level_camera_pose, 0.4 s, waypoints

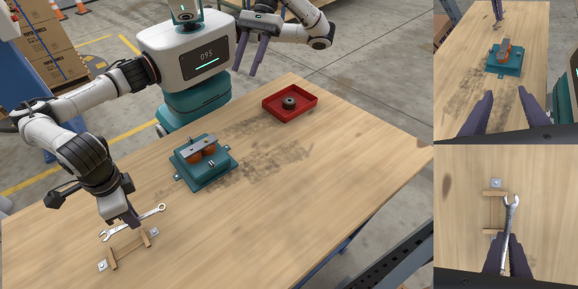R -266 545 260, -2 100 -1, -46 0 89, 13. L 46 401 677, -39 75 -53, -81 0 59, 52. Camera 1488, -7 74 67, 99 10 0
R433636315498600499454500589013 L512600419461575447419500559052

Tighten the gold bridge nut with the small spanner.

R450625351492600501486498599000
